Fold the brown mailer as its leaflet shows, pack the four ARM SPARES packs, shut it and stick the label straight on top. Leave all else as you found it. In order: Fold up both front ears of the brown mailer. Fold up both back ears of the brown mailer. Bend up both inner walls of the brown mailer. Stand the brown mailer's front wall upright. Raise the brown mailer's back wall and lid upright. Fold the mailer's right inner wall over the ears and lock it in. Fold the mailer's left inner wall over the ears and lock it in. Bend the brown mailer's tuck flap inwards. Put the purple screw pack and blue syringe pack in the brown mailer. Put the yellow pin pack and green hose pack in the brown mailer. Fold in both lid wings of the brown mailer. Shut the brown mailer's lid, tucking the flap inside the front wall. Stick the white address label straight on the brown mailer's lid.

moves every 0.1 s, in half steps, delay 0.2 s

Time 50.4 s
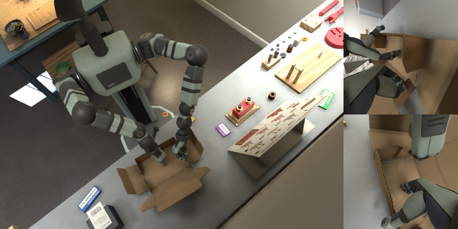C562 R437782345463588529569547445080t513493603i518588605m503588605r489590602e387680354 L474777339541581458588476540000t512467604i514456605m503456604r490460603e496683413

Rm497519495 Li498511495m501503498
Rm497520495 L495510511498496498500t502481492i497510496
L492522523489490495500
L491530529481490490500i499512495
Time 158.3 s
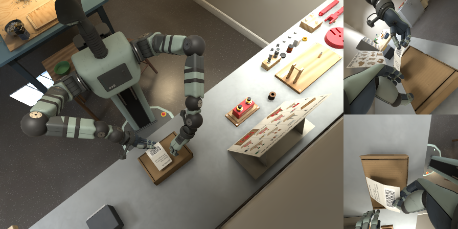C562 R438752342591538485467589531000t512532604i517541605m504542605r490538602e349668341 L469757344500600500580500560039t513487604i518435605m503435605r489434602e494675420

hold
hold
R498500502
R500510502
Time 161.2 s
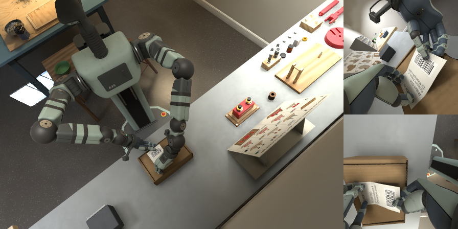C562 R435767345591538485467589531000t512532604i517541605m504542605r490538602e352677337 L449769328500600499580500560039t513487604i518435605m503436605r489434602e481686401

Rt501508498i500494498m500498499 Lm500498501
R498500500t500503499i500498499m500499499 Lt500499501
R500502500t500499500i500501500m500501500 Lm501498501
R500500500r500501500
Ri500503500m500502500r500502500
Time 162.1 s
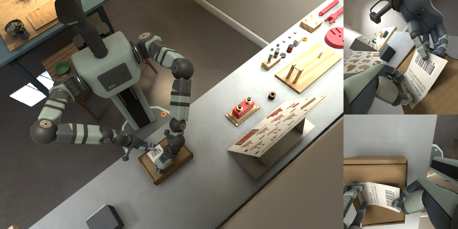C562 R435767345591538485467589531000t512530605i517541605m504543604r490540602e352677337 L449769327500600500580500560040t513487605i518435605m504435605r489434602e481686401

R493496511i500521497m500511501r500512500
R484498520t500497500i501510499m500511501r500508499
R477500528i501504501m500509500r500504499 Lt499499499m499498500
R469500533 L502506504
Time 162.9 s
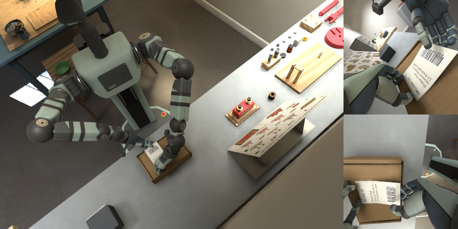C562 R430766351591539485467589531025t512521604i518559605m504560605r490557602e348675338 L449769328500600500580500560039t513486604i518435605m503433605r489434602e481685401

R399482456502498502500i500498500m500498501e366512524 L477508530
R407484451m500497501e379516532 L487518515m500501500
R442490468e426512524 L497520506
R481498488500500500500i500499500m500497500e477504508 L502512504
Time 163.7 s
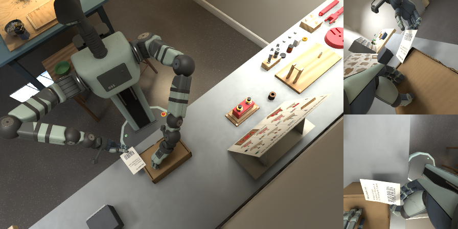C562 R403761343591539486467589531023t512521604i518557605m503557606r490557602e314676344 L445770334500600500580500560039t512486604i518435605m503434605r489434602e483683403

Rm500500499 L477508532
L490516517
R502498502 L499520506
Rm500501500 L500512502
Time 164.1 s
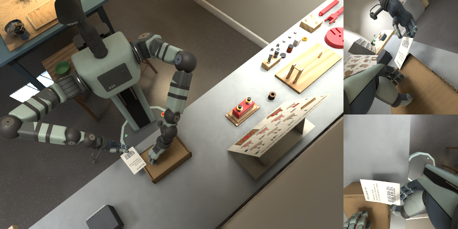C562 R403761343591539486467589531022t512521604i518557605m503556605r490557602e314676344 L441768339500600500580500560039t512486604i518435605m503434605r489434602e485680406

L501494506
L497480510t500500501
L486480524
L476492537
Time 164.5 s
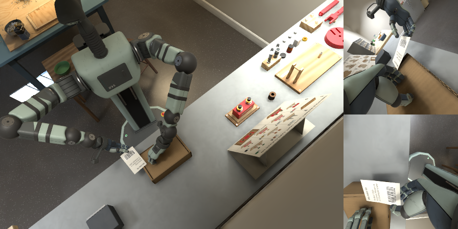C562 R403761343591539486467589531023t512521604i518557605m503557605r490557602e315676344 L440770340500600500580500560039t512487604i518435605m503435605r489434602e485681406

Rm501501501 L479508532
L490516517
L497520506
L500514502
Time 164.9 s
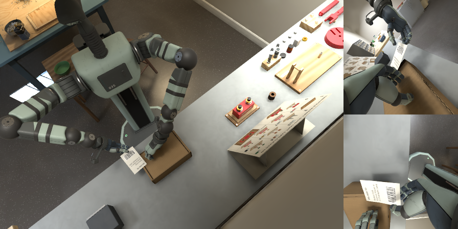C562 R403761343591539486466589531023t512521604i518557605m503557605r490557602e315676344 L437768345500600500580500560040t512487605i518435605m503435605r489434602e485678408

Rm500499500 L502508502
L502508504
Rm499499500 Lt500499499
hold
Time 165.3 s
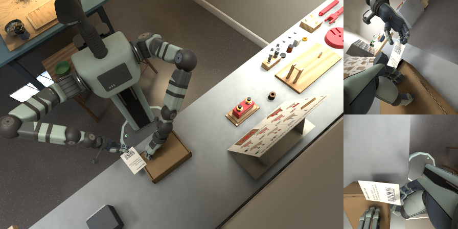C562 R403761343591539486467589531023t512521604i518557605m504558606r490557602e315676344 L436770345500600500580500560040t513488605i518435605m503435605r489434602e485680407

hold
Lt500498500
hold
R502498504m500500499 Lt500497500
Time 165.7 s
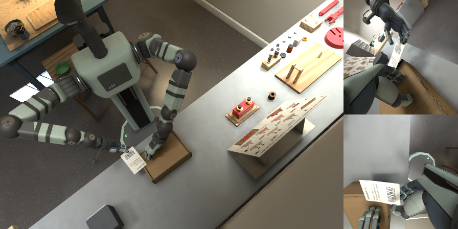C562 R403761343591539486467589531023t512521604i518557605m503557606r490557602e315676344 L436770345500600499580500560041t513488604i518435605m503435605r489434602e485680407

hold
Lm501500501
R500500502
Lt499497500
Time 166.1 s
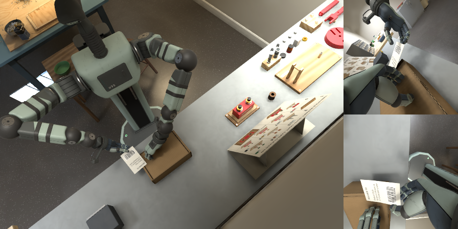C562 R403761343591539486467589531023t512521604i518557605m503557605r490557602e315676344 L436770345500600499580500560041t513488604i518435605m503435605r489434602e485680407

R489496491t500496500i500504500m500505500r500504500 L509486509t499501501i500496500m500495501r500496500
R469492471t500493500i500507500m500509500r500507500 L520450520t499506501i500492501m500490501r500493500
R465490467t500490500i500510500m500514500r500510500 L542428534t500511500i500489500m500488500r500490500e530458557
R478492484t500489500i500511500m501516500r500511500 L564436554m500493500
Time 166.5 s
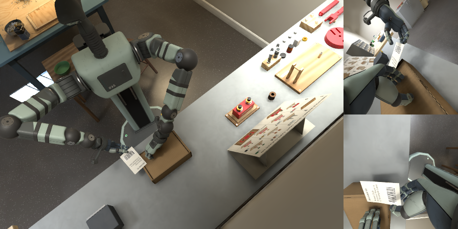C562 R402761341591539486466589531027t512519604i518559605m503559605r490559602e314676344 L437768346500600500580500560043t512488605i518433605m504432606r489432602e486679407

R496496498500500500500i500508500m501514500 L583454564m500498499
Rr500505500 L591464567i500499500
L593466565
Rm500501500 L589466565502500498500
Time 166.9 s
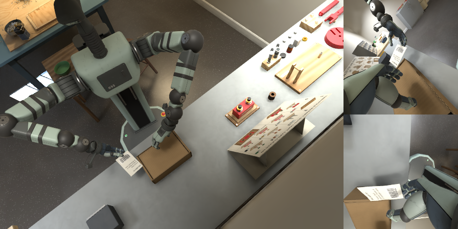C562 R398760338591539486467589531053t512508604i518571605m504577605r490571602e308678347 L451756356500600499580501560061t512497604i518423605m504424605r489423602e493671422

Rm500498500 L587466566e525494588
Rm499497500 L585464566
Rm499496500 L568472553
Rm499496500 L535486529
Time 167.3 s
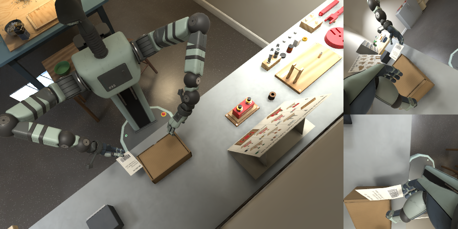C562 R398760337591539486467589531055t512507604i518572605m504578605r490572602e308678347 L469749370500600499580500560062t512498604i518423605m504424605r489423602e500668442

Rm500496500
Rm500497500
Rm500497500
hold
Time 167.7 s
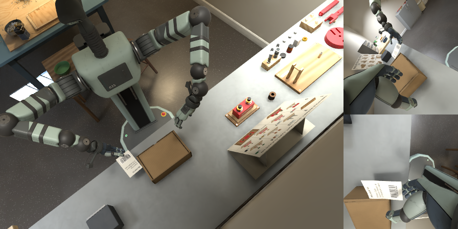C562 R398760338591539486466589531053t512507604i518572605m503573605r490572602e308678347 L476747375500600500580500560062t512498604i518423605m504424605r489423602e501668451

R498498504
R498498504
hold
Rm501500501
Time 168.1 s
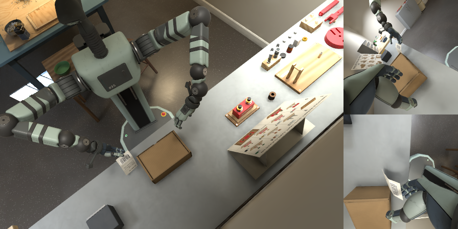C562 R398760338591539486467589531051t512507604i518572605m503571605r490572602e308678347 L475747375500600500580500560062t512498604i518423605m504424605r489423602e501668451

hold
hold
R498498502m500501500
hold
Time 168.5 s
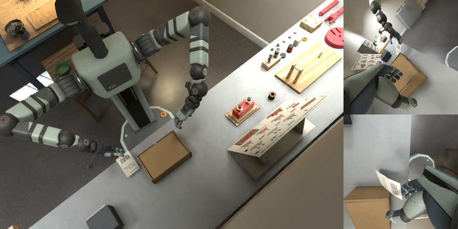C562 R398760338591539486467589531052t512507604i518572605m504571606r490572602e308678347 L475747375500600500580500560062t512498604i518423605m504424605r489423602e501668451

hold
hold
hold
R498482502t501501500i500499500m499499499r500499500 L488512463t500498500i500501500m500501500r500501500
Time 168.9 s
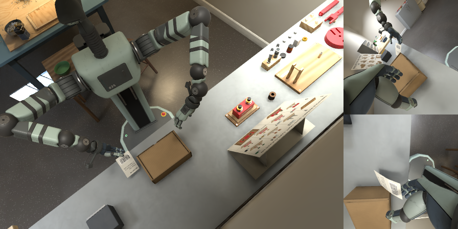C562 R398760338591539486467589531052t512507604i518572605m504572606r490572602e308678347 L475747375500600500580500560062t512498604i518423605m504424605r489423602e501668451

R498466502t501505500i500496500m500495500r500495500 L474524426500502500500t500495500i500505500m500505500r500505500
R498460500i500495500m500499500 L464530407t500492500i500508500m500508500r500508500
R498460500t500505500i500495500m500501500r500495500 L464530405498502500500t500495500i500505500m500505500r500505500
R500458502t500504500i500495500r500495500 L465530409t500495500i500505500m500505500r500505500
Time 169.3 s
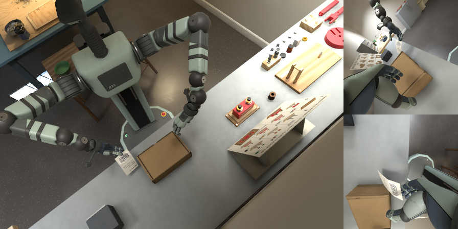C562 R398755338591539486466589531047t513510604i518569605m503569605r490570602e307676348 L473750365500600500581500559056t513495604i518427605m504427605r489426602e500668442

R505458506t500504500i500495500r500495500 L468528419498502500500t500496500i500505500m500504500r500504500
R513462507t500504500i500495500r500495500 L481516450i500502500m500501500r500504500
R525468508t500504500i500494500r500495500 L492504483t500493500i500504500m500502500
R545480511t500504500i500494500r500495500 Lt500499500i500501500
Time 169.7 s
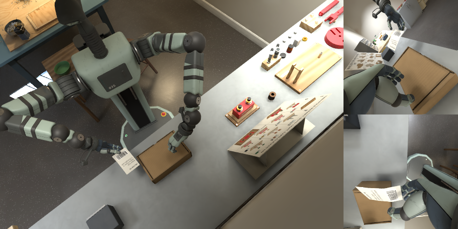C562 R398747338591539486467589531040t513514604i518563605m503571605r490564602e305673351 L466756346500600500582500558043t513489604i518433605m504433605r489433602e495673422

R564492516498502500500t500504500i500494500r500495500 Lt500498500i500503500
R572502517t500504500i500494500r500495500 Lt500502500i500499500
R572506517500502500500t500504500i500494500r500495500 L502500502i500499500
R570506517500502500500t499504500i500494500r500495500 Lt500501500i500499500
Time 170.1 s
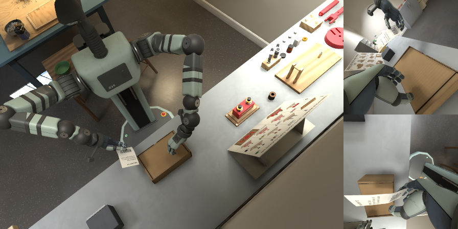C562 R408744340591539485467589531032t513519604i518556606m503571605r490557602e314667350 L466756346500600500581500558038t513486604i518436605m504434605r489434602e493674420

R568504515t499504500i500494500r500495500
R562506516498502498500t500504500i500494500r500495500
R556510514t500504500i500494500r500495500
R549516511t500504500i500494499r500495500
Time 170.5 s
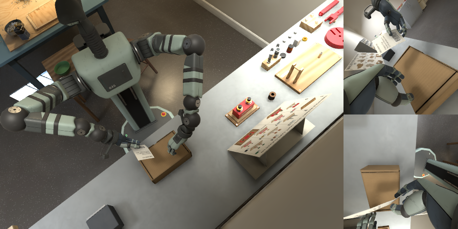C562 R423745342591539484467589531024t512524605i518549606m503571605r490551602e331663346 L466757346500600500581500558040t512487604i518435605m504434605r489434602e494674420

R543520510t500504500r500495500
R537526508t500505500r500495500
R531526507t500505500
R519516506t500505500
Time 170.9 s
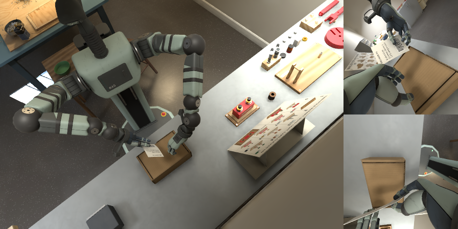C562 R433749344591539484467589531017t512528605i518544605m503571605r490545602e343664344 L466757346500600500581500558040t512487604i518435605m504434605r489434602e494674420

R506504503t501506500
Rt501506500
Rt501504498i499498499m500499500r500509500
Rt502507497i499495499m500498500
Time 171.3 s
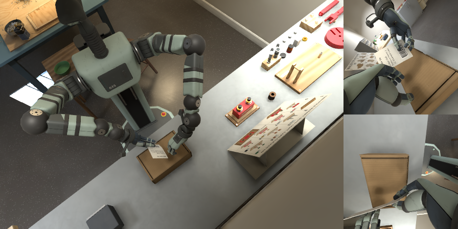C562 R437752345591539484467589531012t512532605i518544605m503571605r490542602e349666343 L466757346500600500581500558040t512487604i518435605m504434605r489434602e494674420

Rt502511495i499493497m500496499
R498500500m500497500
R498500500m500497500
R498500500i499495498
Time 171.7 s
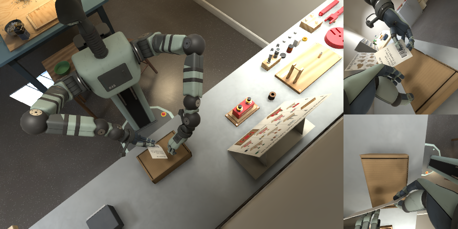C562 R437752345591539484467589531006t510537603i518542605m503570605r490551602e349666343 L466757346500600500581500558040t512487604i518435605m504434605r489434602e494674420

hold
Rt504505499i499496499
hold
R498502500510498499500i500495498r500499500
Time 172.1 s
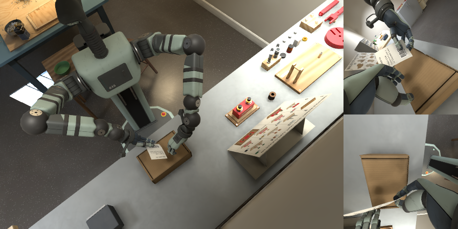C562 R437752345591539484467589531004t510538603i517542605m503568605r490551602e349666342 L466757346500600500581500558040t512487604i518435605m504434605r489434602e494674420

R498508498528496495500
R498512496542494494500
R497514494545492491500
R497514494547492491500t504506498i499494498
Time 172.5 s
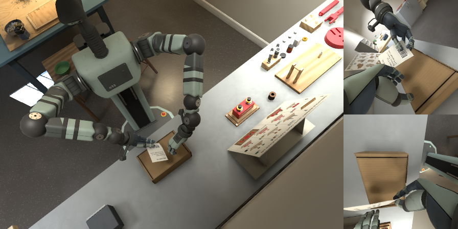C562 R437754345592539490468585541004t510538603i518542605m503568605r490551602e347669341 L466756346500600500581500558040t512487604i518435605m504434605r489434602e494674420

R498514496547492491500
R498514498546492493500t504507498m500498500
R500516498546492493500t504507497i499493497r500499500
R500516498545492491500t504508497
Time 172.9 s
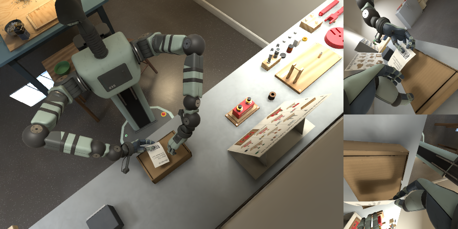C562 R437757344594534508470569566004t510538603i518542605m503568605r490550602e342680336 L466757346500600500581500558040t512487604i518435605m504434605r489434602e494674420

R500514498547492491500
R498514498541494492500t504504499i500496499m500501500
R498514500532494495500t504503499
R498516500520496496500t504502500i500496499
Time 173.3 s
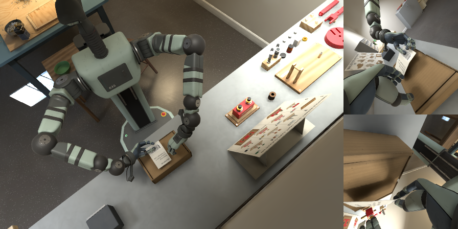C562 R437760343594524523469545584003t509538603i517542605m503566605r490550602e342694332 L466757346500600500581500558040t512487604i518435605m504434605r489434602e494674420

R500518502
R500520504500500498500t503503499
R500520504t503504499
R498516502
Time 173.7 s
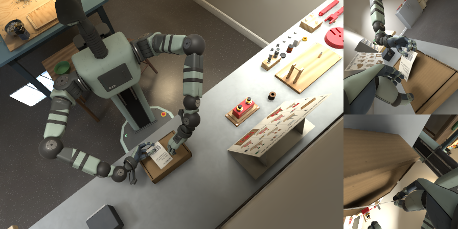C562 R437763343594518527468535588005t510537604i518541605m503567605r490550602e343703331 L466757346500600500581500558040t512487604i518435605m504434605r489434602e494674420

R498508502t503505499
Rt504505498
hold
hold
